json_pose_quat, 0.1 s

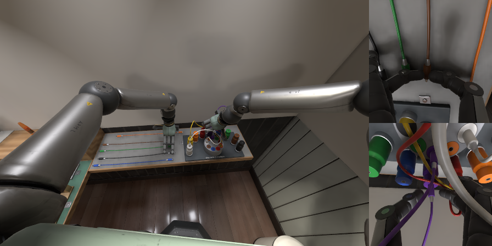R 642 -117 968, 49 16 -86, -35 94 -2, 25, tips 0 -21 143, 23 37 146, 0 22 144, -23 44 146. L 597 133 853, -11 0 -99, 99 3 -11, 6, tips 0 6 128, 23 -90 139, 0 -17 129, -23 -93 137. Base. Camera 136 6 1514, 69 6 -72, 8 -100 0
{"right": {"position": [0.642, -0.117, 0.968], "rotation": [0.264, -0.173, 0.948, 0.036], "gripper": 0.025, "thumb": [0.000, -0.021, 0.143], "index": [0.023, 0.037, 0.146], "middle": [0.000, 0.022, 0.144], "ring": [-0.023, 0.044, 0.146]}, "left": {"position": [0.597, 0.133, 0.853], "rotation": [0.041, -0.696, -0.716, 0.040], "gripper": 0.006, "thumb": [0.000, 0.006, 0.128], "index": [0.023, -0.090, 0.139], "middle": [0.000, -0.017, 0.129], "ring": [-0.023, -0.093, 0.137]}, "base": [0.000, 0.000, 0.000]}

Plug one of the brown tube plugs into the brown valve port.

{"right": {"position": [0.641, -0.117, 0.968], "rotation": [0.264, -0.173, 0.948, 0.038], "gripper": 0.026, "index": [0.023, 0.038, 0.146], "middle": [0.000, 0.023, 0.145], "ring": [-0.023, 0.042, 0.146]}, "left": {"position": [0.599, 0.133, 0.850], "rotation": [0.037, -0.696, -0.716, 0.034], "gripper": 0.000, "thumb": [0.000, -0.006, 0.120], "index": [0.023, -0.084, 0.142], "middle": [0.000, 0.002, 0.119], "ring": [-0.023, -0.090, 0.139]}}
